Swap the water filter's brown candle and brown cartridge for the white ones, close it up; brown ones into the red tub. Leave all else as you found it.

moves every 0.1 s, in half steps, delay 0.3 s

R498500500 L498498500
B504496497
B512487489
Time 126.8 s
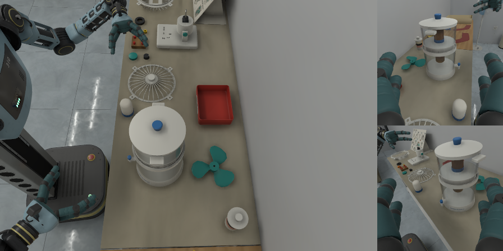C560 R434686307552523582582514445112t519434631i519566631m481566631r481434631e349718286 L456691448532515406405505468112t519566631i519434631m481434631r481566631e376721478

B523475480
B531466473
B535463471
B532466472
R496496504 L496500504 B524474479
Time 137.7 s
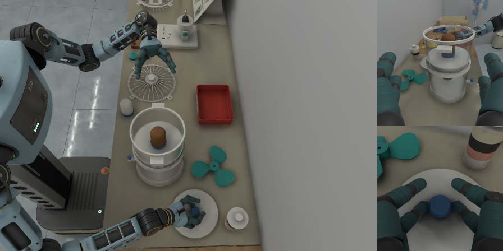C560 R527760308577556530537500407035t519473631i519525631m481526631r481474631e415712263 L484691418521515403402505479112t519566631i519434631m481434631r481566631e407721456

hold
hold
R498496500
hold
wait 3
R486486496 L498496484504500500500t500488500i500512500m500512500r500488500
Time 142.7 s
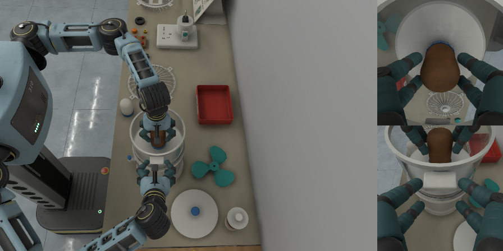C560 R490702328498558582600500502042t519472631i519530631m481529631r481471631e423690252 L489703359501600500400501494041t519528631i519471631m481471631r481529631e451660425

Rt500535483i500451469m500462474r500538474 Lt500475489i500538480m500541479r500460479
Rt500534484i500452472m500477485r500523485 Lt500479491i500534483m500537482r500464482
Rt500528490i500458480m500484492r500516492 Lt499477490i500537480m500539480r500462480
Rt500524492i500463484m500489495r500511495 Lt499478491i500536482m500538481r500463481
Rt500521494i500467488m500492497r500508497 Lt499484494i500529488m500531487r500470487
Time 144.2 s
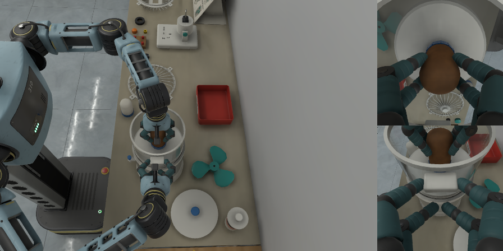C560 R490703329498557582600500502039t518474631i519528631m481510627r481489627e423690253 L489704359501600500400501494030t519523630i519476630m481474631r481525631e451660425

Rm500497499r500503499 L498500502500448500500
L498498502498412500500
Rt500509498i500483496m500500499r500500499 L498498502498384500500
Rt501506499i500485497m500503501r500496501 L498498500498368500500
Rt501505499i500487497m500506502r500494502 L498498500500362500500
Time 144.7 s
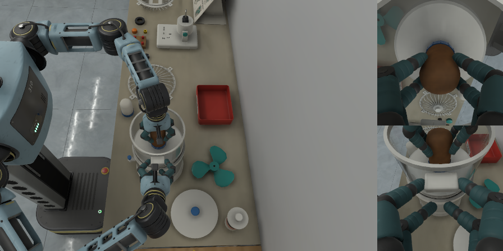C560 R490703329498557582600500502039t518475631i519529632m481512628r481488628e423690253 L489704359501600500402501478030t519523630i519477630m481474631r481525631e451660425

Ri499488497r500494502 L498498500500360500500
Rt500506499i499486497m500502501r500498501 L496498500500360500500
Rt500509498i499483496m500497499r500503499 L496498500500360500500
Rt500511498i499480495m500494498r500507498 L496498500500360498500i500542475r500457474
L496498500500360498500
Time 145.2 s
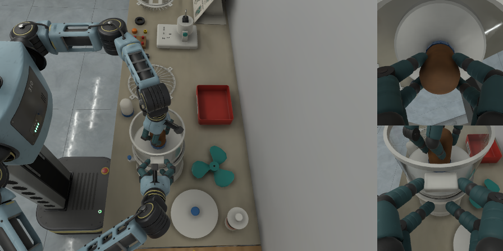C560 R490703329498557582600500502039t519474631i519529631m481516629r481484629e423690252 L489704359500600501457501410030t519523630i519476630m481474631r481525631e451659424

Ri499481495r500504498 L496498500500360498500
Rt500510498i499483496m500501500r500499500 L496498500498360500500
Rt500508498i499486497m500504501r500495501 L496498498500360500500
Rt500506499i499488498m500506502r500493503 L496498498500360500500
Ri499489498m500506502r500494502 L496498498500360498500
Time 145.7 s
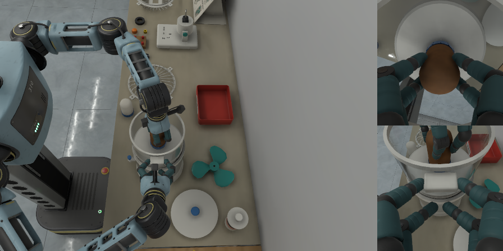C560 R490703329498557582600500503038t519474631i519529631m481511628r481490627e423690252 L489704359500600501550501413030t519523630i519476630m481474631r481525630e451659424

Rt500508498i499486496m500501500r500499500 L496498498500360498500
Rt500510498i499482496m500497499r500504499 L498498498500360498500
R498500506i499481495m500494498r500506498 L498498498500360500500
Rt500512498i499479495m500494498r500506498 L498498498500360500500
Rt500511498i499480495 L498498500500360500500
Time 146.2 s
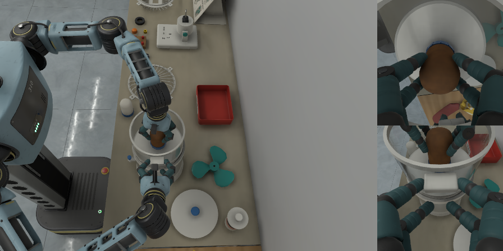C560 R490703329498557582600500502039t518474631i519529631m481516629r481484629e423690252 L489704359500600500600500492030t519523630i519476630m481474631r481525630e451658425

Rt500510498i499482496m500499500r500501500 L498498500500360500500
Rt501508498i499485496m500503501r500496501 L498498500500362500500
Rt501506499i499488497m500506502r500493502 L498498500500362500500
Rt500505499i499490498m500508502r500492502 L498498500500360500500
Ri499489498 L498498500500380500500t500486496i500523491m500525491r500476491
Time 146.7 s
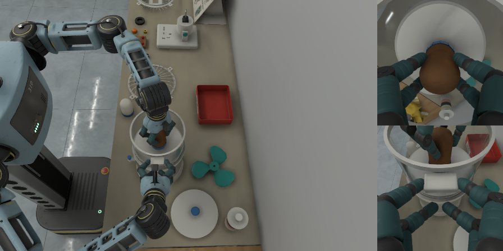C560 R490703328498557582600500502039t518474631i519529631m481511628r481489628e423690252 L489704359499600500555501583030t519523630i519477630m481475631r481525630e450657425

Rt500508499i499484497m500499500r500501500 L498498500500418500500t500499500i500499500m500499500r500499500
Rt500511498i499479495m500493498r500508498 L498498500500482500500t500502500i500498500m500498500r500502500
Rt500515496i499475492m500488495r500513495 L498500502500550500500t500503500i500496500m500496500r500503500
Rt500514496i499477493m500491496r500509496 L498500502500604500500t499507500i500492500m500493500r500506500
Rt500511497i499481495m500498499r500501499 L498500502500636500500t499508500i500492500m500493500r500505500
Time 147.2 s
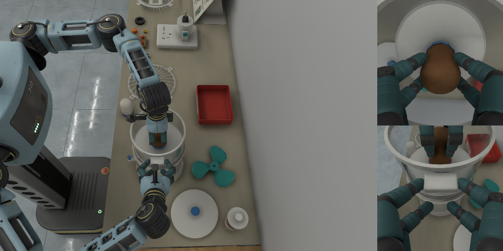C560 R490703329498557582600500502039t518474631i519529631m481517629r481483629e423690252 L489703359500600499488500599033t519525630i519475630m481474631r481527631e450656425

Rt500509498i499485496m500506502r500494502 L496498502500648500500t499508500m500495500r500505500
Rt500507499i499488498m500509504r500491504 L496498502500650500500t500504501m500498500r500502500
Rt500506499i499489498m500509503r500491503 L496500502500650500500t500500501
Rt500507499i499488498m500504502r500496502 L498500504500650500500r500499500
Rt500508498i499486497m500499500r500500499 L498500504500650500500
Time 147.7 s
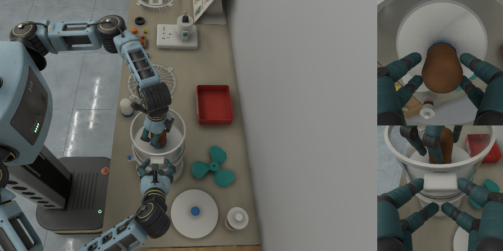C560 R490703329498557582600500502039t518474631i519528631m481511627r481489627e423690253 L489703358499600500558500582051t518534630i519467631m481466631r481534631e450657425

Rt500510498i499483496m500496499r500504499 L498498504500650500500
Ri499482495m500496498r500505498 L496498502500650500500
Ri499482496 L496498502498650500500
Ri499483496m500499500r500501500 L498498502498650500500
Rt500509498i499484497m500501501r500499501 L498498502498650500500
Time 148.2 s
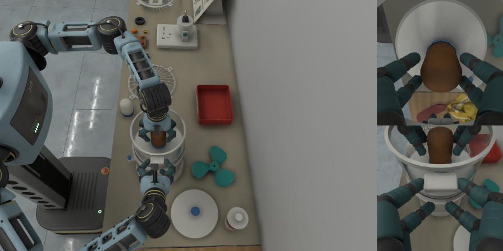C560 R490703329498557582600500502039t518474631i519529631m481514629r481485628e423690253 L489703359499600501600501492051t519534631i519466630m481466631r481534631e451658424

Ri499485497r500498501 L498500504500650500500
Rt500508498i499486497m500502501r500498501 L498500502500650500500
Ri499486497m500502500r500497500 L498500504500650500500
Rt500507499i499487498m500503501r500497501 L498500502498650500500
Ri499487498 L496498504498650500500
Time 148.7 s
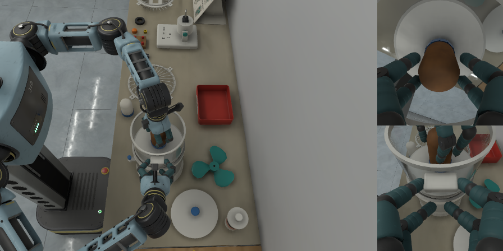C560 R490703329498557582600500502039t518474631i519529631m481514629r481486628e423690253 L489703359500600501534501406051t519533631i519466630m481466631r481534631e451658424

Rt500509498i499485496m500499499r500501499 L496498502498650500500
Ri499484496m500498499r500503499 L496498502498650500500
Ri499485496r500502499 L498500502498650500500
Ri499485496r500501500 L498500504500650500500
Ri499485496 L498498504500650500500
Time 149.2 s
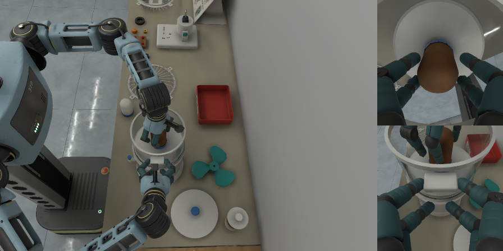C560 R490703329498557582600500502039t518474631i519528631m481515628r481485628e423690253 L489703358500600500436500423051t519533631i519466630m481466631r481534631e451659424

Ri499485496 L498498504500650500500
Ri499485497 L498498502498650500500
Ri499485497 L498500502498650500500
Ri499485497 L498500502498650500500
Rt500508498i499485497 L498498502500624500500t500489500i500511500m500512500r500488500
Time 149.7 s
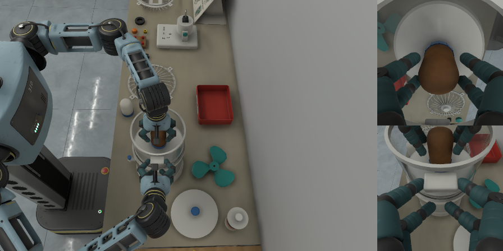C560 R490703329498557582600500502039t518474631i519529631m481514628r481486628e423690253 L489703359500600500400500506051t519533631i519466630m481466631r481534631e451660425

Ri499485497 Lt500491498i500514498m500514498r500486498
Ri499485496 L496498502500532500500t500496500i500503500m500503500r500496500
Rt500509498i499484496 Lt500500501i500504501r500501500
Ri499483496m500499500r500501500 Lt500488497i500515496m500518495r500481495
Rt500510498i499483496m500498500r500502500 Lt500473489i500537483m500539482r500460482
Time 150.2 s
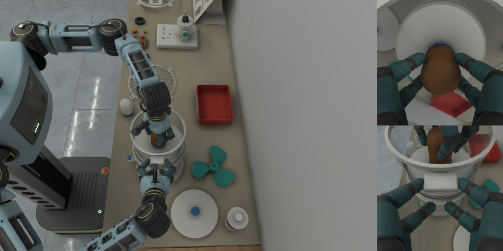C560 R490703329498557582600500502039t518474631i519529631m481514628r481486628e423690253 L489703359500600500437500577035t519526631i519475630m481472631r481529631e451660425

Ri499483496 Lt500471487i500540478m500544477r500455477
Ri499483496 L498498502t500477490i500534482m500539481r500460481
Rt500509498i499485497m500501500r500499500 L498498502500492500500t499479492i500532484m500537483r500462483
Rt500508498i498486497m500503500r500497500 L498498502500454500500i500531485m500536484r500463484
Rt500507499i498488498m500504501r500496501 L498498502500410500500t499480492r500464484
Ri498488498m500504501r500496501 L498498502500376500500i500530485m500535484
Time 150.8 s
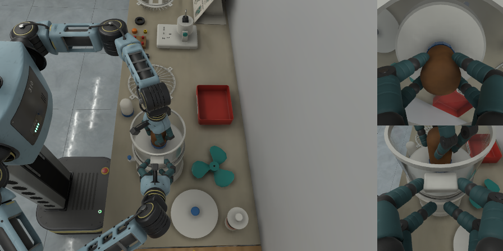C560 R490703329498557582600500502039t518474631i519528631m481512628r481488628e423690253 L489704359500600500438500578028t519522630i519479630m481474630r481527631e451660425

Rt500509498i498484496m500499500r500501500 L498498504500360500500t500477491i500534482m500539481r500460481
Rt500510498i498482496m500497499r500503499 L496498504500354500500t500475489i500538479m500543477r500457477
Ri498482496m500496499r500504499 L496498502500352500500t499472487i500541475m500546473r500453473
Ri498483496m500498499r500502499 L496496502500352500500r500454473
Ri498484496 L496496502500352500500t499473488m500545475r500455474
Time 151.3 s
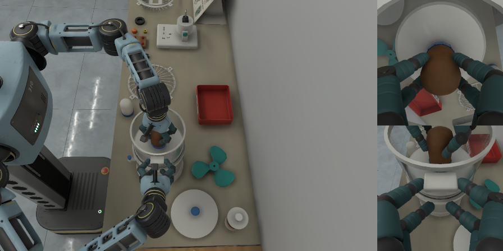C560 R490703329498557582600500502039t518473631i519529631m481516629r481484629e423690253 L489704359500600500405500532028t519522630i519478630m481474630r481527631e451660425

Rt500509498i498486497m500502501r500498501 L496496502500352500500t499474488i500540476m500544475r500455475
Rt500508498i498487497m500503501r500497501 L494496502500352500500
Ri498487497 L494496502500352498500
Ri498487497 L494496500500352498500i500539477m500544476r500456476
Rt500511498i498484496m500498499r500502499 L494496500500352498500
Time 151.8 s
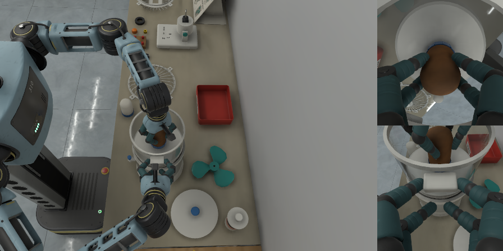C560 R490703329498557582600500503039t518473631i519528631m481513628r481487628e423690252 L489703359500600501430501428027t519522630i519478630m481474630r481527631e451659424

Rt500512497i498481495m500495498r500505498 L494496500498352500500
Rt500513497i498480495m500494498r500506498 L494498498498352500500
Ri498481495m500496499r500504499 L494498498500352500500t499475489
Ri498481495 L494498498500352500500
Rt500511498i498483496m500501501r500499501 L494496498500352498500
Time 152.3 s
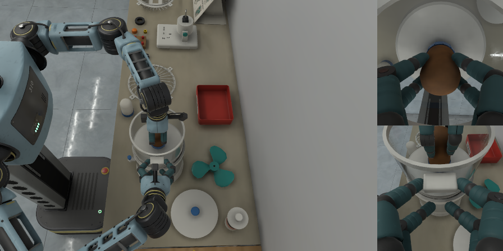C560 R490703329498557582600500503039t518473631i519528631m481514628r481486628e423690252 L489703359500600501515501401027t519522629i519478630m481474630r481526631e451658424

Rt500510498i498485496m500504501r500496501 L496496496500352498500
Rt501509499i498486497m500505502r500495502 L496496496500352498500
Rt501508498i498487497m500505501r500495501 L496496496500352500500
Ri498487497 L496496496500352500500
Rt500509498i498486497m500501500r500499500 L498496498500352500500
